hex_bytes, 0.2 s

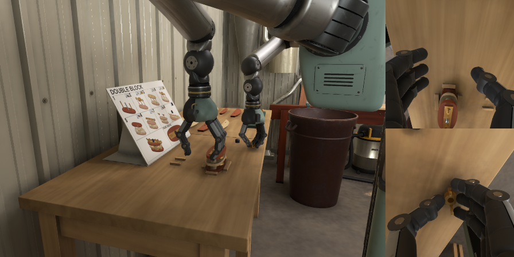R 246 337 1092, 4 100 0, 98 -4 20, 14, tips 0 -16 144, 23 10 146, 0 16 147, -23 11 146. L 22 241 710, 3 100 -1, -95 3 32, 59, tips 0 39 145, 23 -38 146, 0 -38 146, -23 -37 146. Base. Camera 361, 0 24 97, 100 0 0

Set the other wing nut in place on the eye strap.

71077C7147F97FF7E3FF48008008008008008008007F48008008008007FB801800800800800874800800800800800800800800800800800800800800800
